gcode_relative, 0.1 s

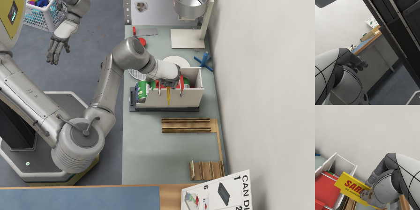R 617 -161 244, 12 1 -99, 99 -6 12, 0, tips 17 41 133, 18 56 135, 7 49 68, -11 47 60. L 173 88 89, -19 -41 -89, 36 82 -45, 104, tips 9 10 133, 25 -112 135, 7 -113 135, -11 -113 131. Base. Camera 508 -772 1188, 6 49 -87, 100 -3 5

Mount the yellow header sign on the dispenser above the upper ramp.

T1 G91 G1 X-13.0 Y18.4 Z0.3 A-0.3 B0.2 C0.1 S0.0
